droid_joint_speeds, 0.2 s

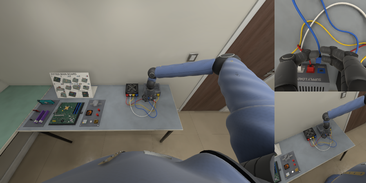R joints 81 31 -110 100 -67 -12 69, 692 -130 868, -1 0 -100, 1 100 0, 2, tips 0 -14 158, 15 8 159, -15 13 161. Torso joints 888. Base. Camera 135 -6 1698, 63 0 -77, -1 -100 0

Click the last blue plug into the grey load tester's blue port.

[-0.05, -0.15, -0.01, -0.30, 0.07, 0.05, -0.34, 1.00, 0.000, 0.000, 0.000, 0.000, 0.000, 0.000, 0.000, 0.000, 0.000, 0.000, 0.000, 0.000, 0.00]
